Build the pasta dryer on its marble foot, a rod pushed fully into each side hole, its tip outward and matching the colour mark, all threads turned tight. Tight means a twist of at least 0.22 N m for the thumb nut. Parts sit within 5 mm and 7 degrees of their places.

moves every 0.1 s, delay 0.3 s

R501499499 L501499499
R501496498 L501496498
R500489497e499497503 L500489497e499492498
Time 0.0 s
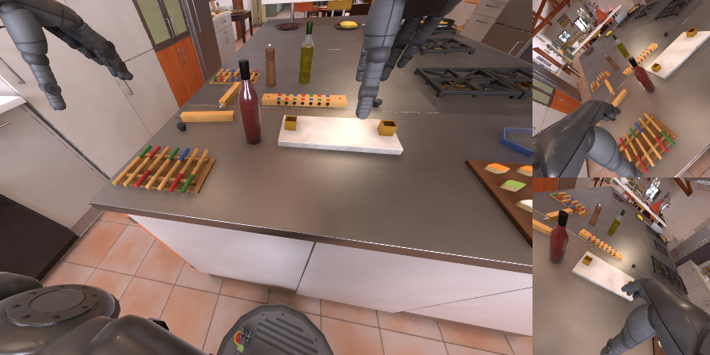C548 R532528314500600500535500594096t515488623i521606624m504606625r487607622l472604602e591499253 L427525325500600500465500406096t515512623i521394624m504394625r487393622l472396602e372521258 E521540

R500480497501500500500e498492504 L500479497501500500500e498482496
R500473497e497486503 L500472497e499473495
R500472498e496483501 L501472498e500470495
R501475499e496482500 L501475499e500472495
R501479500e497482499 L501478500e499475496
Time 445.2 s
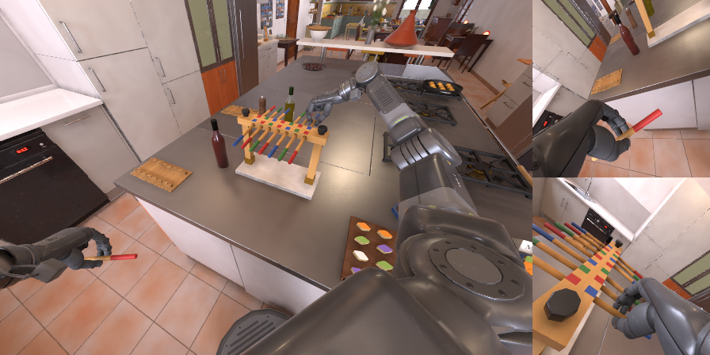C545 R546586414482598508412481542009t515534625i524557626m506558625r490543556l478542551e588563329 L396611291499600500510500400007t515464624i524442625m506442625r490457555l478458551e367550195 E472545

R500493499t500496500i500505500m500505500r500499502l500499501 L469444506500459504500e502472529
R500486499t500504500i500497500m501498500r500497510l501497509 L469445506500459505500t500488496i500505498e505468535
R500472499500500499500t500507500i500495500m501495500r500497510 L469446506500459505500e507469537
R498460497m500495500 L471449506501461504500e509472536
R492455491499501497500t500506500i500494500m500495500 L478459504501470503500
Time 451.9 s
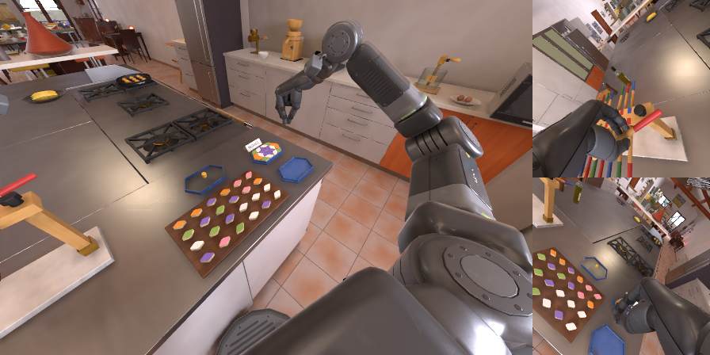C545 R514564375500600500415500552000t514541624i524548625m506551625r491541563l479540557e592555327 L369565296489599495596510474007t515464624i525442625m506442625r490457555l478458551e371528218 E472545

B501497455
B501498466
Ri500502500 B501498477
B500499489
hold
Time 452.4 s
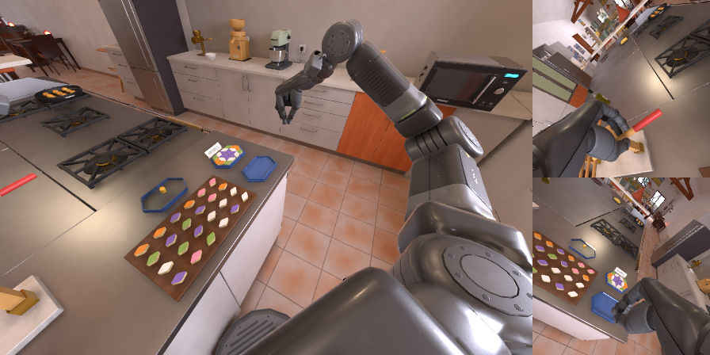C545 R514564375500600500415500552000t514541624i524548625m506551625r491541563l479540557e592555327 L369565296489599495596510474007t515464624i525442625m506442625r490457555l478458551e371528218 E472545

hold
hold
hold
hold
Rr499500499l500500499
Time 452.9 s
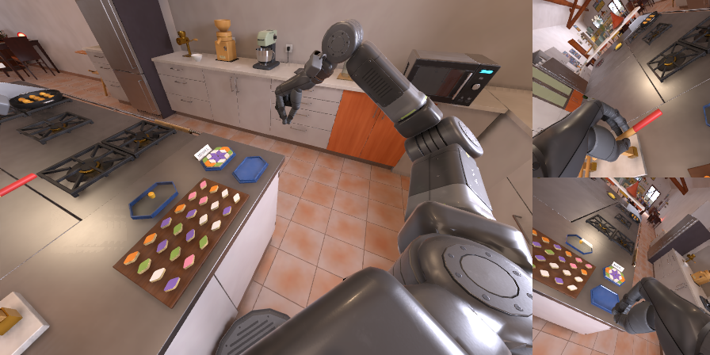C545 R514564375500600500415500552000t514541624i523548625m506551625r491541563l479540557e592555328 L369565296489599495596510474007t515464624i525442625m506442625r490457555l478458551e371528218 E472545

Lt502488496i498506499
hold
hold
hold
hold
hold
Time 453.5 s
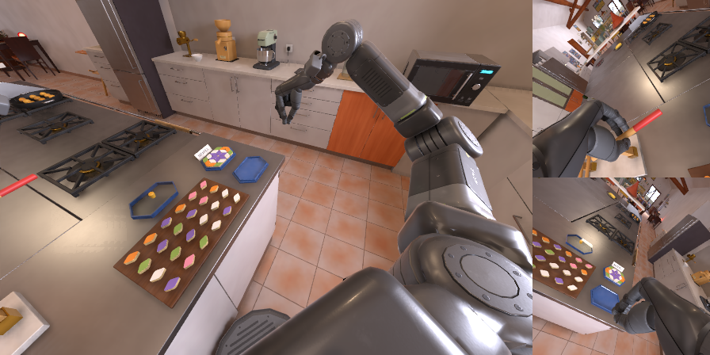C545 R514564375500600500415500552000t514541624i523548625m506551625r490541562l479540556e592555328 L369565297489599495596510474007t516464624i524442626m506442625r490457555l478458551e371528218 E472545

hold
E502500
E514500
E537500
E567500
E598500
E625500
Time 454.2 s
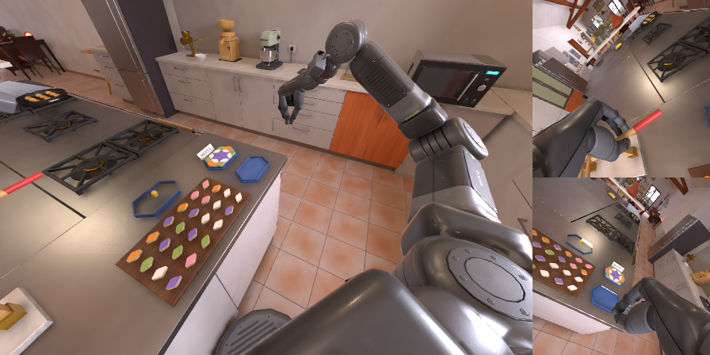C545 R519564375500600500416500555000t514541624i523548625m506551625r490541562l479540556e595555325 L371565300489599496595510471007t516464624i524442626m506442625r490457555l478458551e371528222 E474545

Ri501502500 E646500
E659500
E664500
E659500
Rr500500501l500500501 E647500
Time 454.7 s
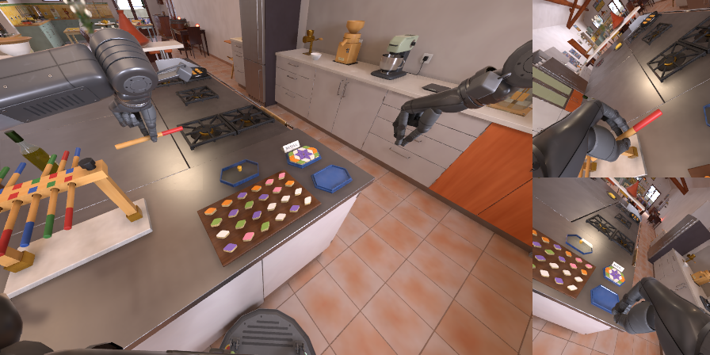C545 R597564340500600500461500592000t514541624i524548625m506551625r490541562l479540556e632555256 L432565360488599503563510423007t516464624i524442626m506442625r490457555l478458551e389528295 E507545

E627500
E600500
E567500
hold
hold
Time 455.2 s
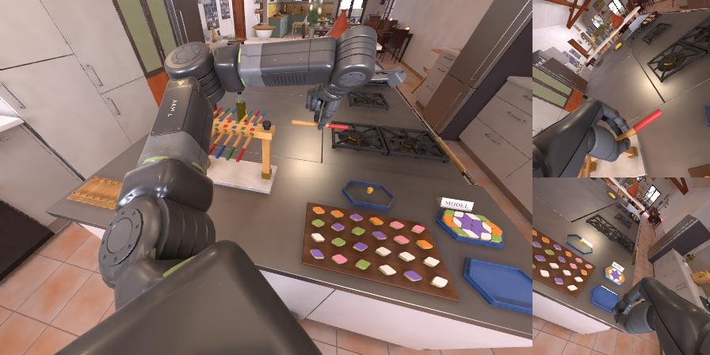C545 R647564236500600500539500592000t514541624i524548625m506551625r490541563l478540557e611555153 L547565369494599510489510401007t516464624i524442626m506442625r490457555l478458551e470528354 E553545

hold
hold
hold
hold
hold
Lt500488496i499507497m500504498
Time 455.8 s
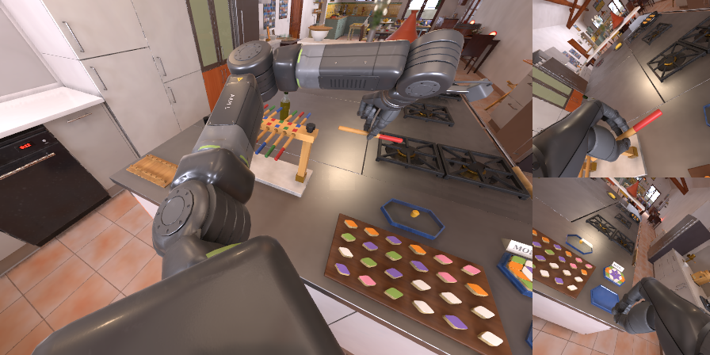C545 R646564211500600500554500584000t514541624i524548625m506551625r490541563l478540557e596555134 L571565358495599511472510405007t516464624i524442626m506442625r490457555l478458551e492529358 E563545

hold
hold
hold
hold
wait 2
L493497507500497500500t502489496i498506498m499506498
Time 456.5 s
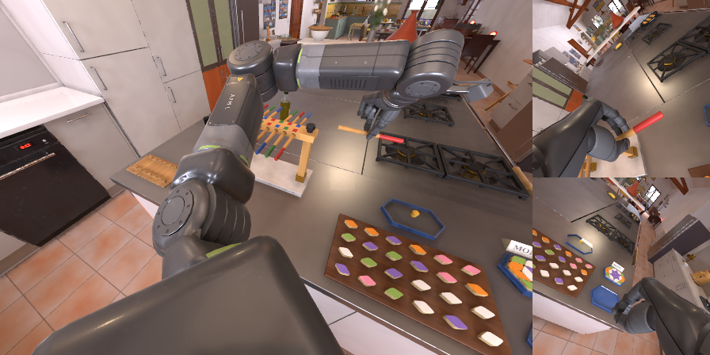C545 R646564211500600500554500584000t514541624i524548625m506551625r490541563l478540557e596555135 L571565358495599511472510405007t514464624i524443625m507441625r490457555l478458551e492529358 E563545

L487493517501493500500
L477488532501487499500
L470485544502482499500
L464484551502479499500e479502503
L463484554502477500500e482501502
L462487555503477500500e484501501
L462492555503477500500e486503501
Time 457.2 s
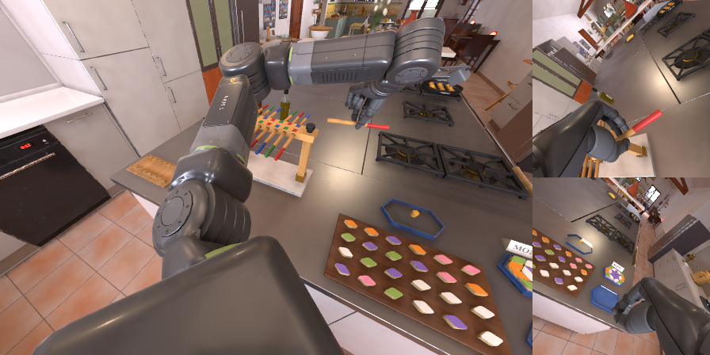C545 R646564211500600500554500584000t514541624i524548625m506551625r490541563l478540557e596555134 L561560372494599512491511401007t515464624i523442625m506442625r490457555l478458551e485530359 E563545

L462496555503477499500e490505502
L462497555503478499500e493505502
L462499556503478500500e497503501
L461500557503477500500e503501500
L462499556503477499500e509500500
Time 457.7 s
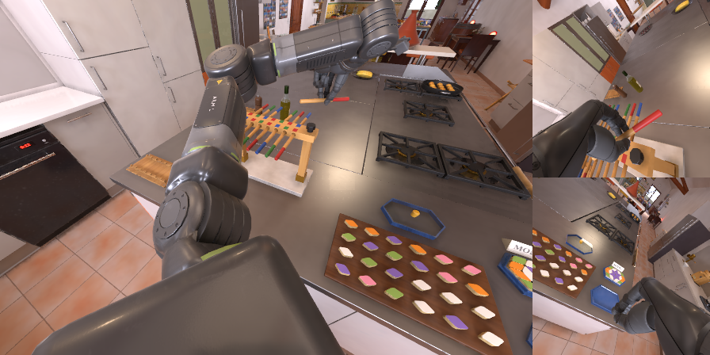C545 R646564211500600500554500584000t514541624i524548625m506551625r490541563l478540557e597555134 L544556397490599512527514405007t515464624i523442625m506442625r490457555l478458551e479531359 E563545

L463500554503478499500e515499499
L468509547503478500500
L475521537503478500500
L486538522503478500500
L494550510503479499500
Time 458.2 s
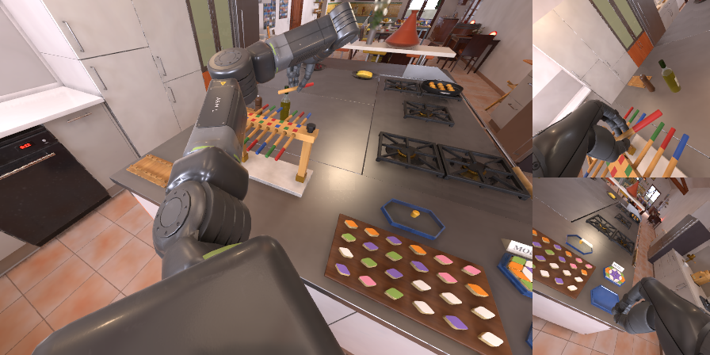C545 R646564211500600500554500584000t514541624i524548625m506551625r490541563l478540557e597555134 L525556426487599511562516423007t515464624i523442625m506442625r490457555l478458551e482531359 E563545

L500554502503484500500
Ri500501500 L500547500502489500500
L500532499
L499518499
L499507498
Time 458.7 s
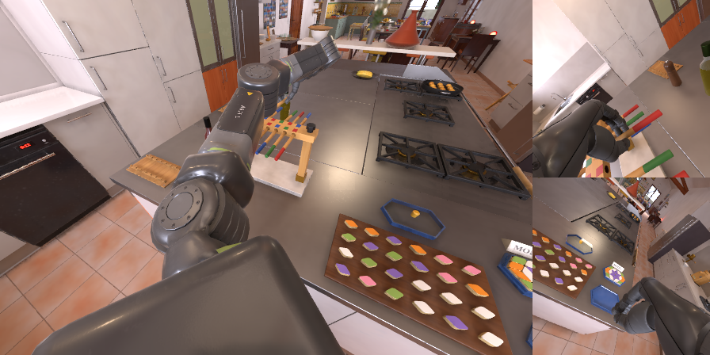C545 R646564211500600500554500584000t514541624i524548625m506551625r490541563l478540557e596555134 L517578436483598509586519452007t515464624i523442625m506442625r490457555l478458551e496542360 E563545

hold
hold
hold
hold
hold
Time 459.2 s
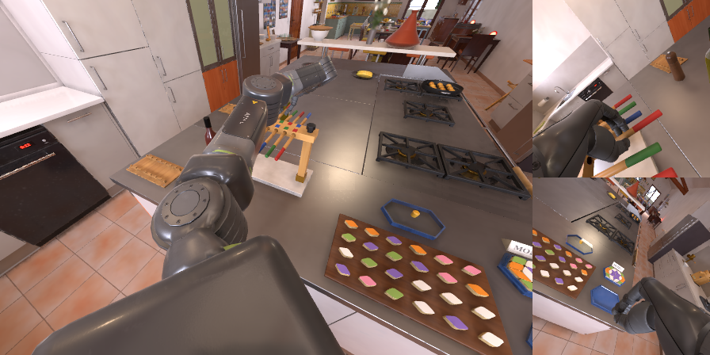C545 R646564210500600500554500584000t514541624i523548625m506551625r490541563l478540557e597555134 L517586436483598509587519454007t515464624i523442625m506442625r490457555l478458551e496544360 E563545

L500498498
hold
hold
hold
hold
Ri501502500 L499498499
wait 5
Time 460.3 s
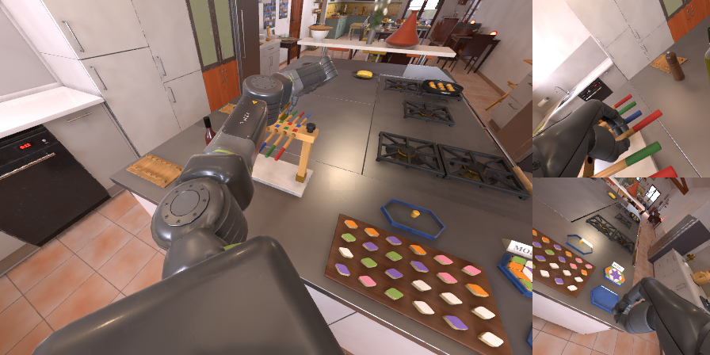C545 R646564211500600500554500584000t514541624i524548625m506551625r490541563l478540557e597555134 L518586436483598509587519454007t515464624i523442625m506442625r490457555l478458551e496544360 E563545

L499499498500499500500
L498499498499497501500
L498499497498496501500
L498499495
L497499494
L495499493500500500500
L495499493
L496499493e491496502
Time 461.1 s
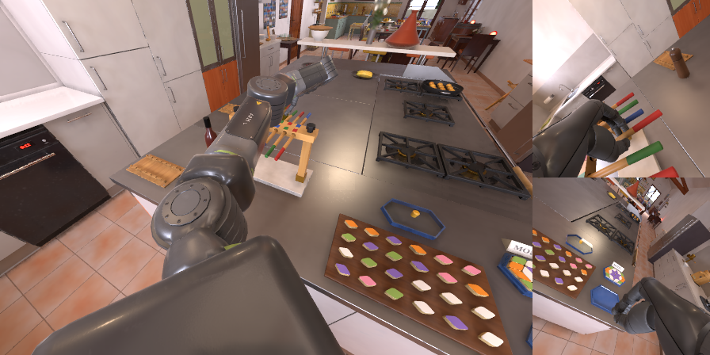C545 R646564211500600500554500584000t514541624i524548625m506551625r490541563l478540557e596555134 L517586435482598506588519457007t515464624i523442625m506442625r490457555l478458551e498545359 E563545

L497498493
L497498493
L497499493
L497499494
L496498494
